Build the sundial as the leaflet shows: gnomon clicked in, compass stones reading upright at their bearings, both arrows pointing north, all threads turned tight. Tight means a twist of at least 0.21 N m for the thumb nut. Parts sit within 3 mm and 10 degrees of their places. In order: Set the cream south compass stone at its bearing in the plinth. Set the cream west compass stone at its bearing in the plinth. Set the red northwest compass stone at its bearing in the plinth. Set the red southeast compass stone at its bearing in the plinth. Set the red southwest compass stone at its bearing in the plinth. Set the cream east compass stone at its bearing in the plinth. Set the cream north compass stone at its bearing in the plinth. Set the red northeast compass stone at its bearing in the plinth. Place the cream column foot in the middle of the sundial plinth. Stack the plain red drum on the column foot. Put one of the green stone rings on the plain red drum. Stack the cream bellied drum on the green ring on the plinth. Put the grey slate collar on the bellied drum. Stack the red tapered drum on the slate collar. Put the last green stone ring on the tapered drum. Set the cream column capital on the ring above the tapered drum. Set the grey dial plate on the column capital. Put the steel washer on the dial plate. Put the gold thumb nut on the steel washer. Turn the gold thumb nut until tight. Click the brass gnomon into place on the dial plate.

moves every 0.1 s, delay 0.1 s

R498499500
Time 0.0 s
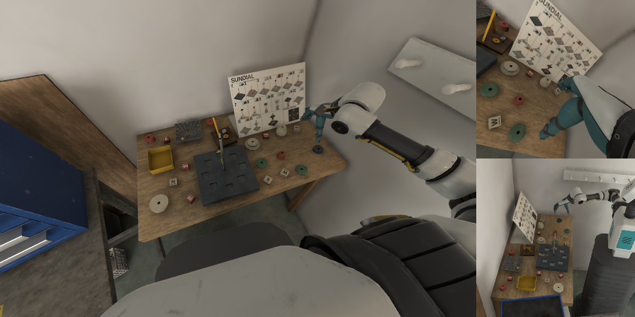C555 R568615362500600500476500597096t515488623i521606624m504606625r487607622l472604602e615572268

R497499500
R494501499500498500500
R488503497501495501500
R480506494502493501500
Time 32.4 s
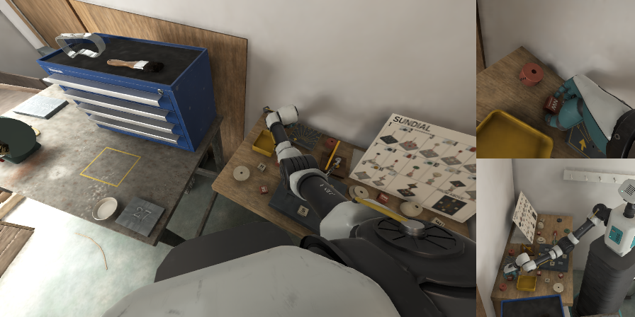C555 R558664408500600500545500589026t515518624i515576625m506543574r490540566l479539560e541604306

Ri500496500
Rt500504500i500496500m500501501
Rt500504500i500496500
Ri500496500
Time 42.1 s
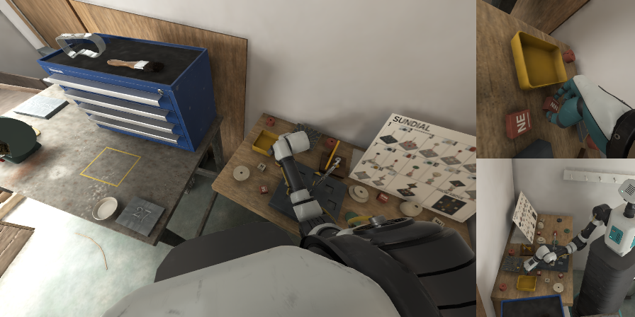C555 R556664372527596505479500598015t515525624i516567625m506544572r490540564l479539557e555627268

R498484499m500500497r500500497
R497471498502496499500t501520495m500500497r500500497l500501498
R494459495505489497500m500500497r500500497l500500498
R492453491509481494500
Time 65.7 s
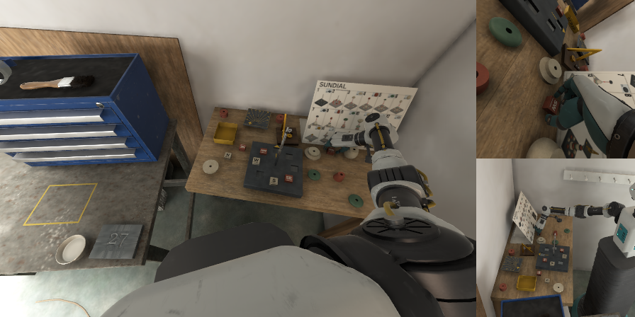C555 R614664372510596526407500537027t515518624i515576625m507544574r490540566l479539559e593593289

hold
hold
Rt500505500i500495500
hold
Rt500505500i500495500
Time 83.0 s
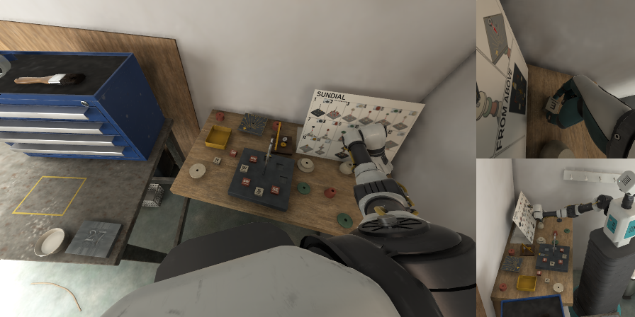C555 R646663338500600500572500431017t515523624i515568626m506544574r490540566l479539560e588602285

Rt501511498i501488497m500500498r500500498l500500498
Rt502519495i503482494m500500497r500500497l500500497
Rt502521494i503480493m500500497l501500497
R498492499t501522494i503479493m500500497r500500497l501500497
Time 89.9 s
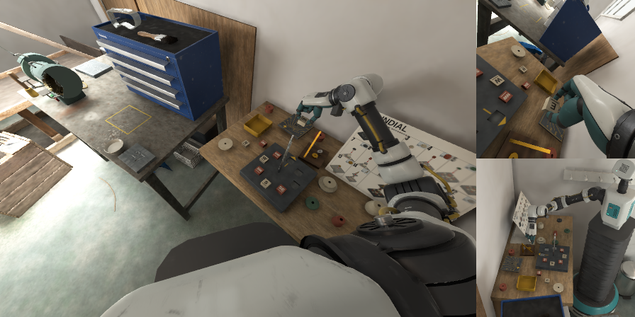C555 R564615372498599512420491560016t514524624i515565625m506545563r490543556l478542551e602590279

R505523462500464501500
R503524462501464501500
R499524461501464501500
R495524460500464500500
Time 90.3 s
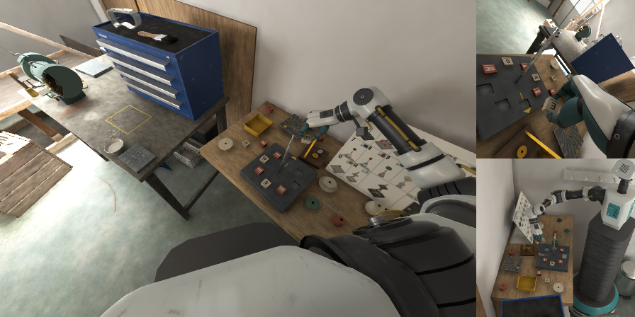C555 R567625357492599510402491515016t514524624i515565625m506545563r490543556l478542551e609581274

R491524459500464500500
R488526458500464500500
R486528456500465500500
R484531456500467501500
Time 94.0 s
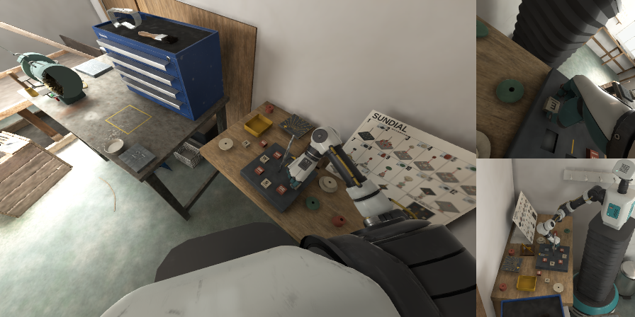C555 R558656323500600500426500433015t514525624i515566626m506545563r490543556l478542551e592609266

R499501500
hold
hold
Rt502517495i503484495
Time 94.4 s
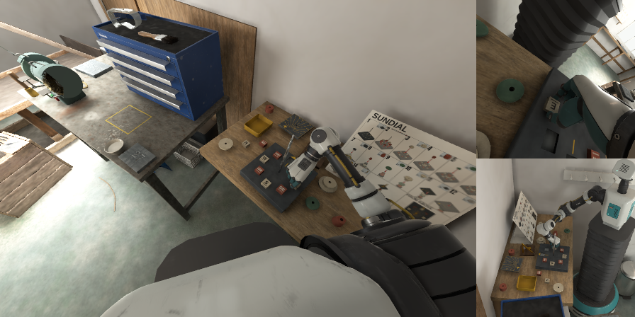C555 R558656323500600500426500433015t514525624i515566626m506545563r490543556l478542551e591610266

Rt501507499i501494499
Rt500499500i500501500
R499499499t500497500i500503500
R499491499t500496500i500505500
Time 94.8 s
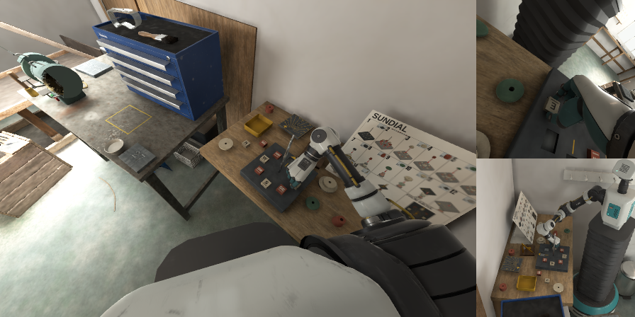C555 R558656323500600500426500433019t514522624i515567626m506545563r490543556l478542551e591610266

R498479499t500492500i500510500m500499505r500498504l500500502
R496463498t500495500i500508500m500500506r500499504l501498505
R493451494t500499500i500504500m500500506r500497504l501497505
R487444488499499501500t501501500m500500506r500499505l501498505
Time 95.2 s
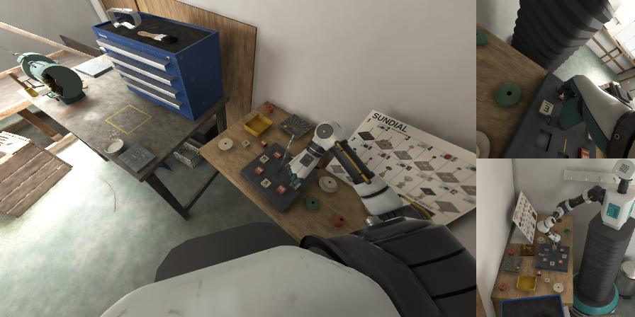C555 R557647322500600500426500433029t514517624i515576626m506544568r490541560l478541554e596605267

R481441484497498503500m500499505r500499505l500500503
R476439489495503503500r500501503l500500502
R472439498494510503500m500500502r500500502l500500502
R467443509493519502500
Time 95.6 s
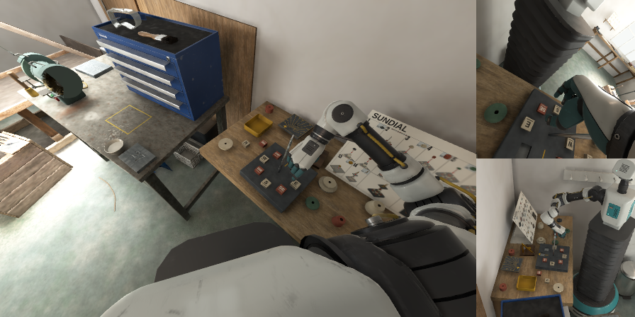C555 R548620318497600496423495436027t515518624i515576626m506543574r490540565l479539559e607587273

R463447518492525503500
R457457525492530503500
R451466529493533504500
R447480531494534505500
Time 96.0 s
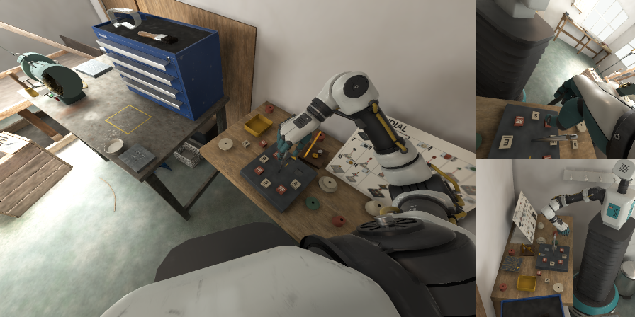C555 R534604324492599488407488465027t515518624i515576626m506544574r490540565l479539560e601589281

R447491531496535505500
R449502531498533505500r500500501
R452508531500532505500
R456514533502528503500
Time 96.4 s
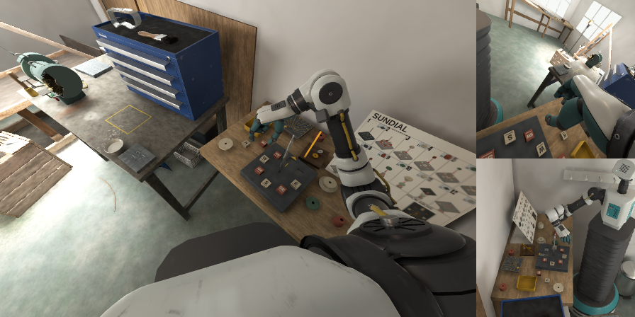C555 R512602339478597490403480516027t515518624i515576626m506544574r490540566l479539560e574610288

R460520535504526501500
R464527538506523499500
R472534541507520496500
R483540544508516492500
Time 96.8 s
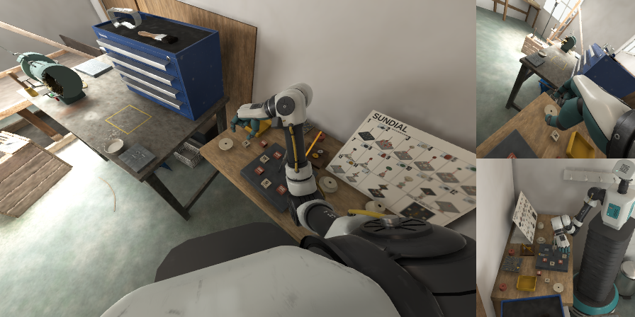C555 R499610352476597501412478542027t515518624i515576626m506544574r490540566l479539560e547620286

R497544545508513489500
R508547545506511488500
R515548543503510488500
R520548540498513489500
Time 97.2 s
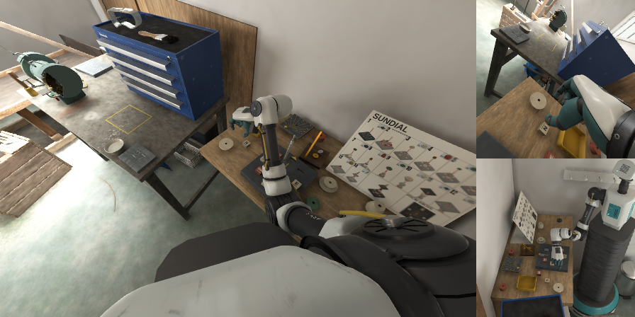C555 R499628371489599512418485556027t515518624i515576626m506544574r490540566l479539560e531621284

R523547534491517492500
R521545527489518495500
R514544517492514498500
R506538508497508499500
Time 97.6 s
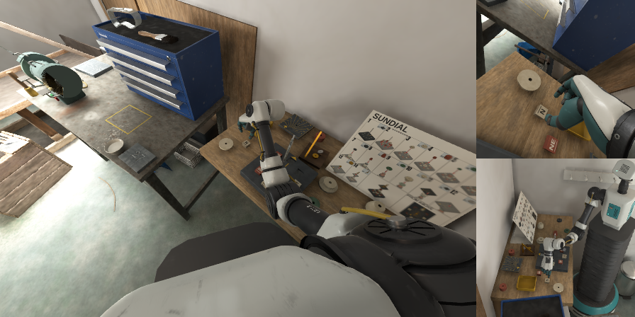C555 R507646383500600501431499573027t515518624i515576626m506544574r490540566l479539560e531617290

R502528502
R500517500
R500508499
hold
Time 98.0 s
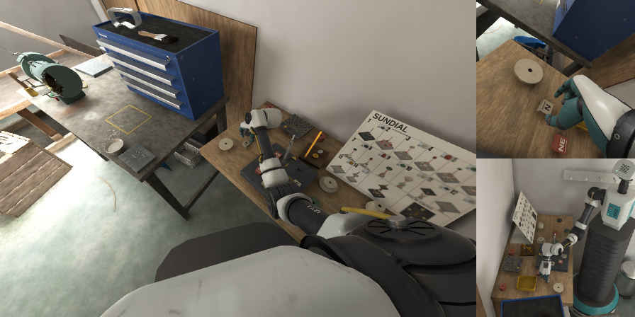C555 R508657385500600499435500576027t515518624i515576626m506544574r490540566l479539560e531617290

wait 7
R499498498
hold
hold
hold
R499505498
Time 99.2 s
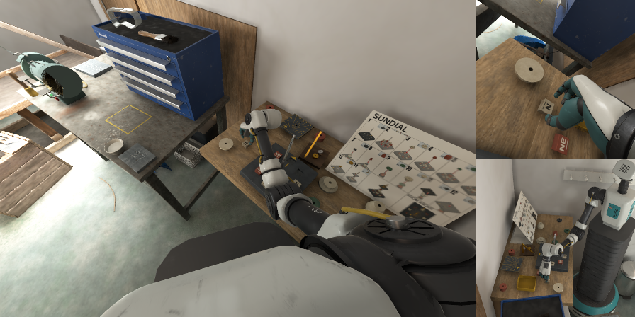C555 R508657385500600500435500576027t515518624i515576626m506544574r490540566l479539560e531618290

R498512497
R498516497
R499513498
R500507499
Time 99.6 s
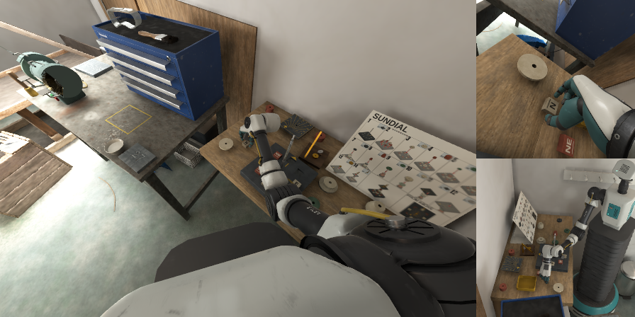C555 R508662384500600500435500576027t515518624i515576626m506544574r490540566l479539560e531618289

hold
hold
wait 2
R499498499t500505500i500494500
hold
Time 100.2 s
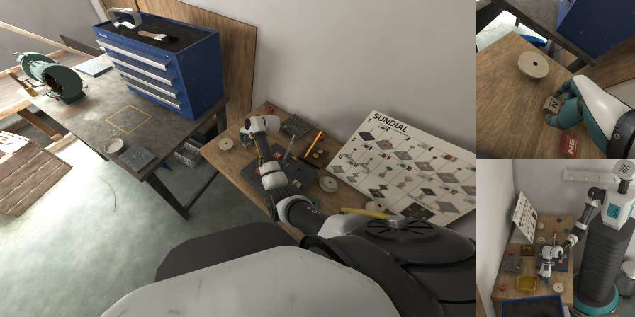C555 R508664384500600500435500576026t515519624i515575626m506544574r490540566l479539560e531618289

Rt500505500i500494500
Rt500504500i500494500
Rt500504500i500494500
Rt500504500i500494500
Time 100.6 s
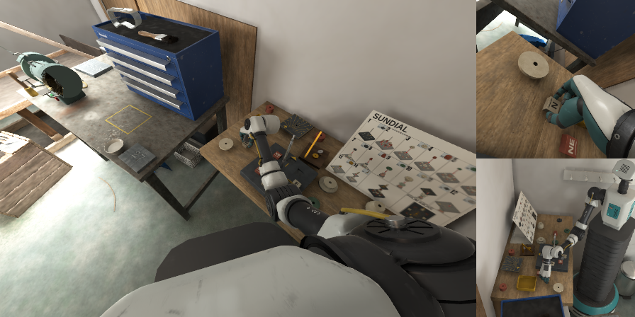C555 R508664384500600500435500576018t515523625i515569626m506544574r490540566l479539560e531618289

Rt500504499i501495499r500500499
Rt501512497i502488496m500500498r500500497l500500498
Rt502519494i503481493m500500497
Rt502521494i503481493m500500497r500500497l501500497
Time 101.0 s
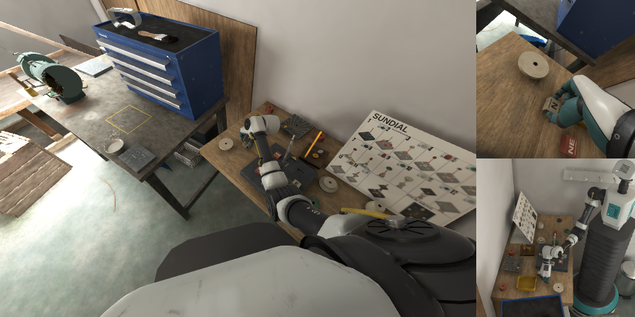C555 R508664384500600500435500576015t515524624i516566625m506544572r490540564l478539558e531618289

R499496499i502480494m500500497r500500497
R499488499m500500497l501501498
R500476499m500500497r500500497l500500498
R501459499499501498500m500500497l500500498
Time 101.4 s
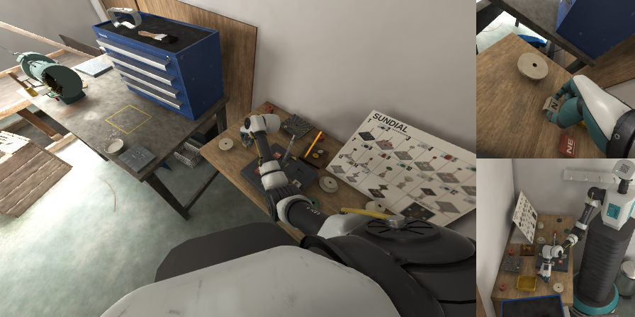C555 R508661384500600500435500576015t516525624i515566625m506544569r491540561l479540556e531618289

R502446498498502495500m500500497r500500497l500500498
R505435496499502491500
R508432492502502489500m500500497r499501498l500501498
R513431487511498490500
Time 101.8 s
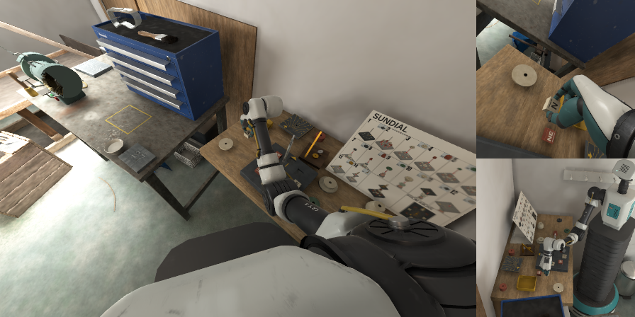C555 R510640384508600499437506577015t516525624i515566625m507544566r491540558l479540553e528616292

R516434482519494494500
R520444479520491497500t501520494m500501498r500501499l500501499
R524455480516491500500
R532474480510493502500
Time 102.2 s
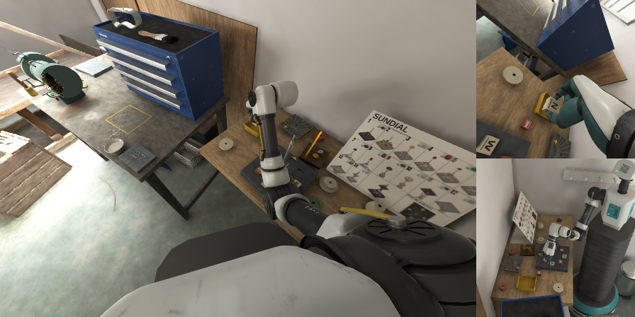C555 R519614377514596525430491571015t515525624i515566626m507545563r490541557l478541552e533618289

R539490479505496504500r500501499l500500499
R543497480495501505500
R546495481487504506500
R545498482483506507500
